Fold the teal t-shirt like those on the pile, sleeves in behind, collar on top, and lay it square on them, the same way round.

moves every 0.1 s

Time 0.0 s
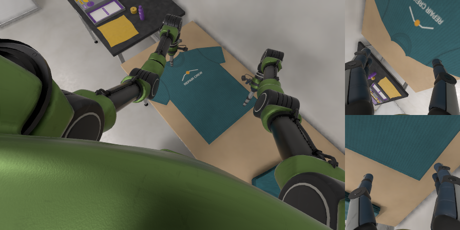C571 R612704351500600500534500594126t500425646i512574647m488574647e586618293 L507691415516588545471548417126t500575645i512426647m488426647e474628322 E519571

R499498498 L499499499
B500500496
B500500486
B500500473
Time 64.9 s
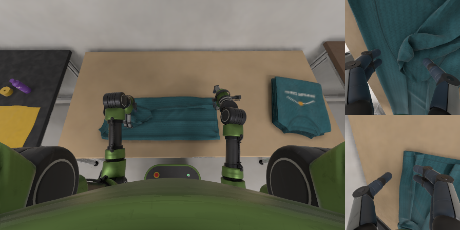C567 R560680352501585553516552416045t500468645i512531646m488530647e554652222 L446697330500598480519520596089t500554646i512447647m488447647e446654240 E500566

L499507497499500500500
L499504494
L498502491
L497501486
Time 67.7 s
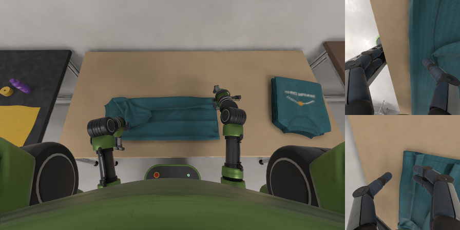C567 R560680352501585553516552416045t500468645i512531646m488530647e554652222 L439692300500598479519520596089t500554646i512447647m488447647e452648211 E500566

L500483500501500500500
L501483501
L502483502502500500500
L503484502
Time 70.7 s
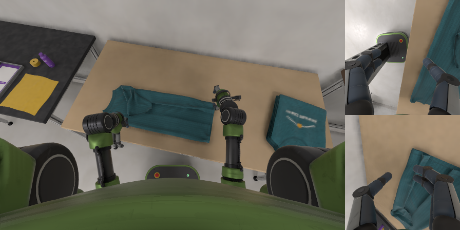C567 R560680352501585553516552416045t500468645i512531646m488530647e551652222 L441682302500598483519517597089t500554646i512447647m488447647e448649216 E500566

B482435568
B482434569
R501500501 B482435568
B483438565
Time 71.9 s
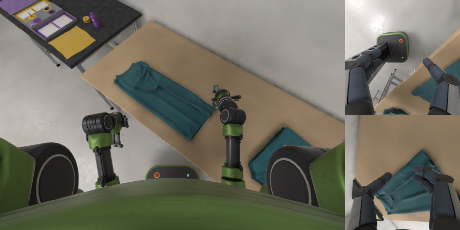C567 R559680352501585553516552416045t500468645i512531646m488530647e553652223 L440682302500598483519517597089t500554646i512447647m488447647e450649213 E500566

hold
hold
hold
hold
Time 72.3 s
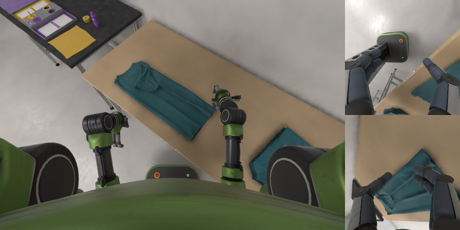C567 R560680352501585553516552416045t500468645i512531646m488530647e555652222 L441682302500598482519517597089t500554646i512447647m488447647e452649213 E500566

hold
hold
hold
Rm500499500
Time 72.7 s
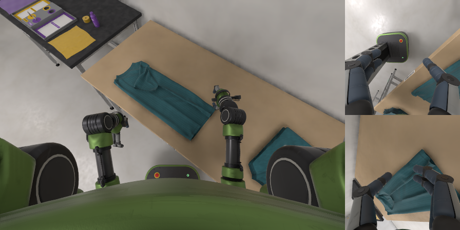C567 R560680352501585553516552416045t500468645i512531646m488530647e554652222 L441682302500598482519517597089t500554646i512447647m488447647e451649213 E500566

R500500499t500502500i500498500m500498500 L498501500500502501500t500491500i500508500m500509500
R500501499499500500500t500506499i500495499m500495499 L497501501500505503500t500488500i500511500m500511500
R500503500499499499500t500502500i500499500m500498500 L496503502499509506500t500489500i500511500m500511500
R500504500498499499500t500499500m500501500 L494503504499512508500t500489500i500511500m500512500
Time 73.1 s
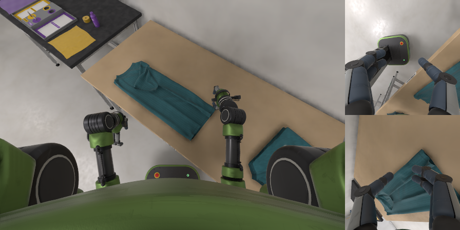C567 R560680352501585552517551416039t500472645i512528646m488527646e554652223 L440683302494598482525519595067t500542646i512458647m488458647e451649213 E500566

R500505500498498499500t500498501 L493504506499516509500t500488500i500512500m500512500
R500505500497498499500m500501500 L491505507499519511500t500490500i500512500m500511500
R500506500497498499500 L490505509499522512500t500494499i500505499m500505499
R500506500496498498500 L490505512499525514500t500497500i500503500m500503500
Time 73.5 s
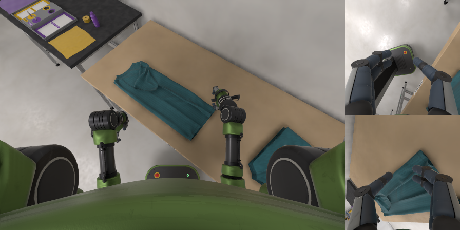C567 R560682352501587549519548414042t500470646i512529646m488529646e554652224 L436684305477596484543524587045t500531645i512469647m488470646e449650216 E500566

R500507500496497498500 L491504514498526514500t500494499i500505499m500505499
R500507500496497498500 L492503516498527514500t500488497i500510498m500510498
R500507500496497499500 L493502517498527514500t500501500i500501500m500501500
R500507500496497499500 L494501518499527514500m500497501
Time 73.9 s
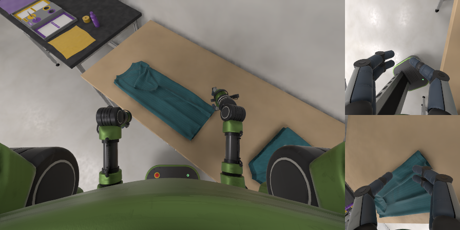C567 R560685352501589545523543413042t500470646i512529646m488529646e554653226 L433685311457590493564536568034t500526644i512474646m488475646e446651219 E500566

R500507499496497499500 L497500519499527514500
R500506499496497499500 L499500520498527514500
R500506499496497499500 L501499521498527513500
R500506500496497498500 L502499522498527513500
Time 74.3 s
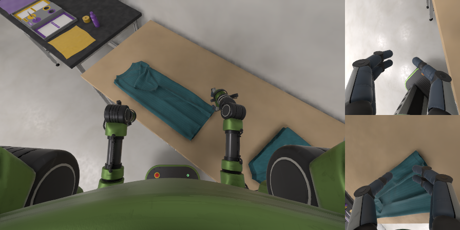C567 R560688352501592540527539412042t500470646i512529646m488529646e554653228 L432685319443582508575549544042t500530645i512471646m488472647e444652223 E500566

R500506500496497498500 L504498522498528513500
R500506500497497498500 L507498523497528513500
R500506499497497499500 L509498523497528512500
R500505499497497499500 L512498523497527512500
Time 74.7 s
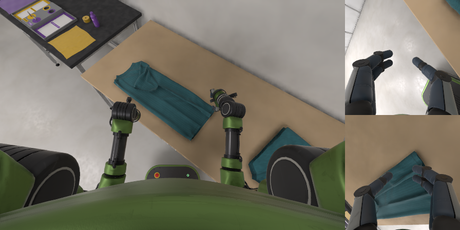C567 R560690352502593536531534411042t500470646i512529646m488529646e555653230 L434685328436573526577562516042t500530645i512471646m488471647e443653227 E500566

R500505499496497499500 L514498523498527512500
R500505499496496499500 L516498522497528512500
R500505499496496499500 L518499521497528512500
R500505499497496499500 L520499521497528512500
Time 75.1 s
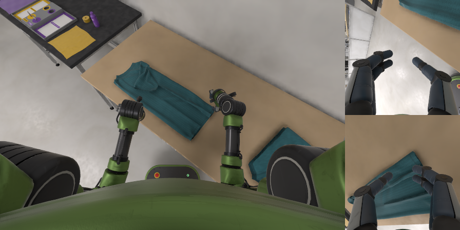C567 R560692352501595532535530411042t500470646i512529646m488529646e555654233 L440684336438564545568573489042t500530645i512471646m488471647e442653231 E500566

R500505499497497499500 L522499520497528512500
R500505499497497499500 L524499519496528511500
R500504499497497499500 L525500518496528511500
R500504499497496499500 L527500517496528511500
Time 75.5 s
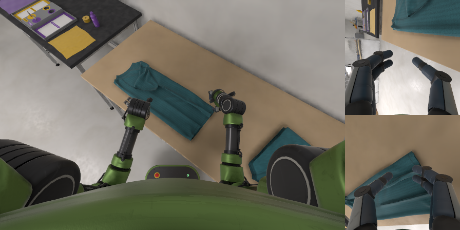C567 R560694352501596529539526412042t500470646i512529646m488529646e555654235 L449684344448559562549580466042t500530645i512471646m488471647e442654234 E500566

R500504499496496499500 L529501516496528511500
R500504499496496499500 L530501514496527512500
R500504499496496499500 L532502513495527511500
R500503499497496499500 L533503511495528511500
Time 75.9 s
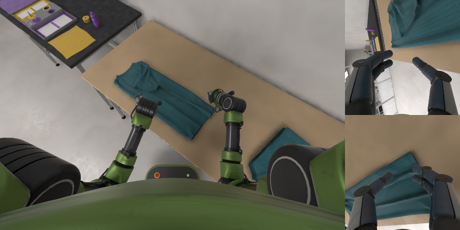C567 R560696351501597524544521413042t500470646i512529646m488529646e555654237 L460685349462556574523583449042t500530645i512471646m488471647e443654238 E500566

R500503499497496499500 L534503509495528511500
R500503499497496499500 L535504507495528511500
R500503499497496499500 L535504504495527511500
R500503499497496499500 L535505503494527511500
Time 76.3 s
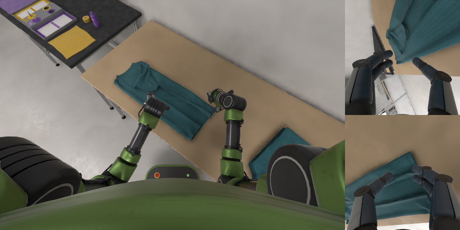C567 R560697351501598521548518414042t500470646i512529646m488529646e555654239 L473686352481557580493581441042t500530645i512471646m488471647e444654242 E500566

R499503499497496499500 L535505501494527511500
R500503499497496499500 L535506499494528512500
R500503499497496499500 L535507496494528511500
R500503499497496499500 L535507495493527511500
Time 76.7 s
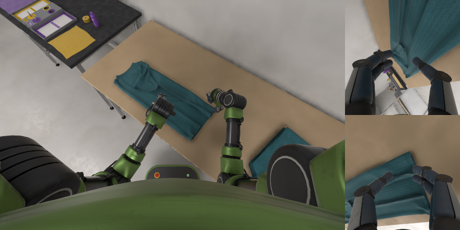C567 R560698351501599517552514416042t500470646i512529646m488529646e556654241 L486689351500561579462573443042t500530645i512471646m488471647e446654245 E500566

R500503498497496500500 L535508492493527511500
R500502499497496500500 L534508491493527512500
R500502499498496500500 L533509489493527512500
R499501499498495499500 L532508487493526512500
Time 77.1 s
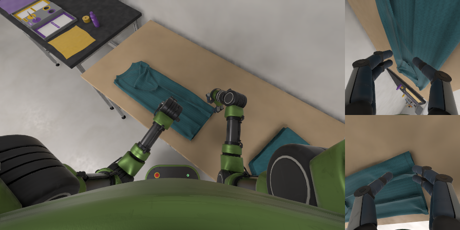C567 R560699351501599514557511418042t500470646i512529646m488529646e556654244 L498692348515569571435561454042t500530645i512471646m488471647e448654248 E500566

R500502499497495499500 L530509485493526511500
R500502499497495499500 L530508484493526511500
R500502499497496500500 L528509482492526512500
R499501499497496500500 L526508481492526512500
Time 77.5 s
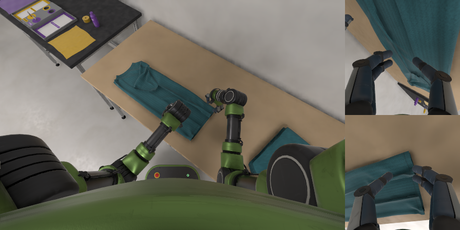C567 R560700351501599510561508421042t500470646i512529646m488529646e556654246 L508695342525577558416547473042t500530645i512471646m488471647e451654251 E500566

R499501499498496500500 L525508480492526512500
R500501499498495500500 L523508479492526512500
R500501498498495500500 L522508478491525513500
R500501499497495500500 L520507477491525513500
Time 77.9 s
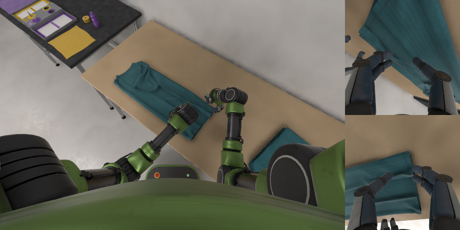C567 R560701351500600508566505425042t500470646i512529646m488529646e557654248 L517699335528587542405531497042t500530645i512471646m488471647e454654253 E500566

R500501499497495499500 L518506476491525513500
R500501499498495499500 L516506476491525513500
R499500499498496500500 L515505475491525513500
R499500498498496500500 L513504475491524513500
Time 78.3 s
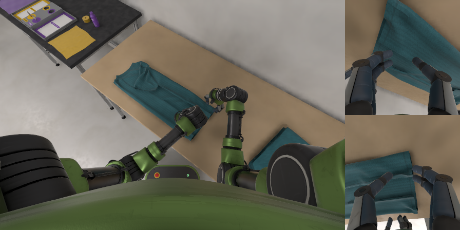C567 R560702350501600505570503428042t500470646i512529646m488529646e557654250 L522701326523594524404517524042t500530645i512471646m488471647e458653255 E500566

R499500499497495500500 L511503474491524513500
R500500499497495500500 L510502475491523513500
R500500499498495500500 L508502477492522513500
R500500499498496500500 L506501479492520512500
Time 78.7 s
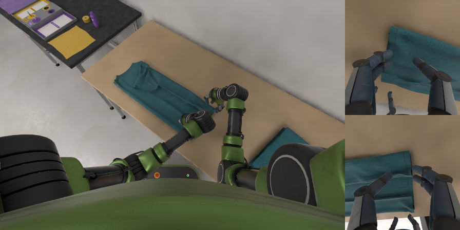C567 R560702350500600502574501433042t500470646i512529646m488529646e557654252 L525702317512599509413506548042t500530645i512471646m488471647e462652256 E500566

R500500499499497500500 L504500481493517510500
R499500499499497500500 L503499484494514509500
R499499499499498500500 L502499488496511507500
R499499499499498500500 L501499491497508505500
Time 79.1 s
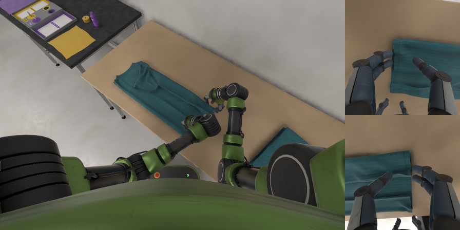C567 R560702350500600500576500435042t500470646i512529646m488529646e558654254 L526702312502600501422501562042t500530645i512471646m488471647e465652256 E500566

L500499494498505503500
hold
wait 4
R499499499
R498499499 L498500500
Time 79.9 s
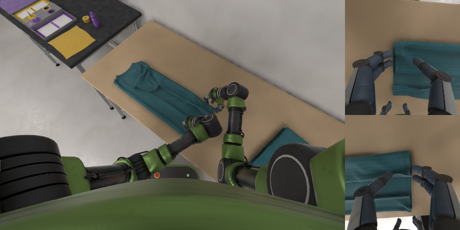C567 R560702350500600500576500436042t500470646i512529646m488529646e558654254 L527702311500600500424500565042t500530645i512471646m488471647e466651256 E500566

hold
hold
hold
R499502499 L500502499
R500505500 L500505499
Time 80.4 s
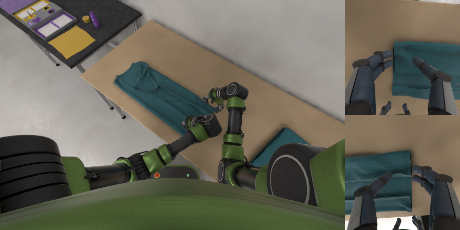C567 R560702350500600500576500436042t500470646i512529646m488529646e558654254 L526702311500600500424500564042t500530645i512471646m488471647e465652256 E500566

R500509500 L500509500
R500512501 L500512500
R499515501 L500515501
R499516501 L500516500
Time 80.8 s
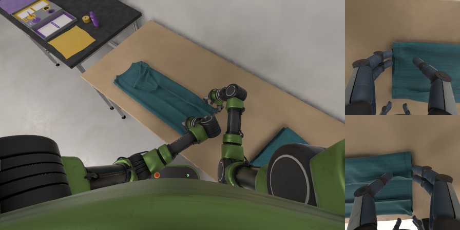C567 R560706351500600500576500435042t500470646i512529646m488529646e558654254 L526706312500600500424500565042t500530645i512471646m488471647e466651257 E500566

R499516501 L500516501
R500516501 L499516500
R500515501 L499516500
R500515501 L499516500
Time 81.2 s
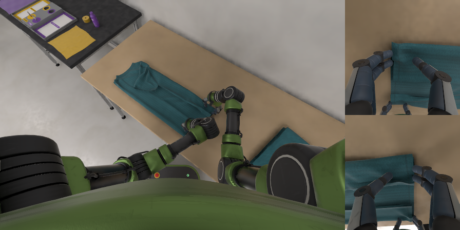C567 R560712351500600500576500436042t500470646i512529646m488529646e558654255 L527712312500600500424500564042t500530645i512471646m488471647e466651257 E500566

R499512501 L500513500
R499509500 L500509500
R499505500 L500505500
hold
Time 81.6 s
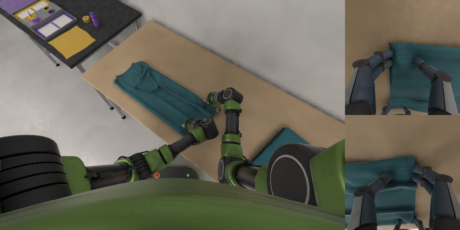C567 R560715352500600500576500436042t500471645i512529646m488529646e558654256 L527716313500600500423500564042t500530645i512471646m488472647e467651258 E500566

hold
Rt500499500m500500501 Lm500499500
Lt500500501
Rt500504500i500496500m500497500 Lt500497501i500504500m500504500
R499503500m500495500 L499503500t500496500
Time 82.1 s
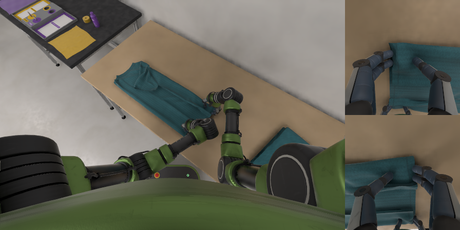C567 R560715353500600500576500436039t500472645i512528646m488528646e558654257 L527715313500600500423499564039t500529645i512473646m488473646e467651258 E500566

Rt500504500i500495500 L498504501t500495500i500504500m500505500
R498503500t500504500i500496500m500496500 L497504501t500495500i500504500m500505500
R497503500t500504500i500496500m500496500 L497504501i500504500m500505500
R497503501t500504500i500496500m500496500 L497504501t500496500i500504500m500505500
